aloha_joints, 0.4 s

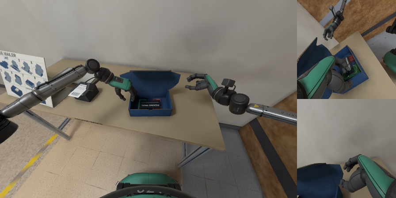R joints 76 81 -95 120 -33 -21 172, 540 -208 987, 47 74 -47, 88 -38 28, 31, tips 15 24 124, 23 70 125, 6 70 125, -10 40 66, -21 40 59. L joints 65 48 -62 93 105 -68 -56, 492 114 916, 0 -11 -99, -2 99 -11, 30, tips 15 -25 124, 24 -70 126, 6 -70 125, -10 -41 61, -21 -40 55. Torso joints 263. Base. Head 0 42. Camera 129 0 1315, 67 1 -74, 1 -100 0
[1.127, 0.842, -1.074, 1.616, 1.826, -1.183, -0.981, 0.31, 0.015, -0.025, 0.124, 0.024, -0.070, 0.126, 0.006, -0.070, 0.125, -0.010, -0.041, 0.061, -0.021, -0.040, 0.055, 1.326, 1.415, -1.654, 2.101, -0.582, -0.363, 2.999, 0.32, 0.015, 0.024, 0.124, 0.023, 0.070, 0.125, 0.006, 0.070, 0.125, -0.010, 0.040, 0.066, -0.021, 0.040, 0.059, 0.263, 0.000, 0.000, 0.000, 0.007, 0.729]

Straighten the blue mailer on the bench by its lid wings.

[1.077, 0.892, -1.027, 1.608, 1.907, -1.145, -0.952, 0.32, 0.015, -0.025, 0.124, 0.024, -0.071, 0.126, 0.006, -0.071, 0.125, -0.010, -0.041, 0.064, -0.022, -0.040, 0.059, 0.850, 1.357, -1.127, 1.973, -0.567, -0.173, 3.044, 0.33, 0.015, 0.024, 0.124, 0.023, 0.070, 0.125, 0.006, 0.070, 0.125, -0.010, 0.040, 0.067, -0.021, 0.039, 0.059, 0.262, 0.000, 0.000, 0.000, 0.006, 0.729]
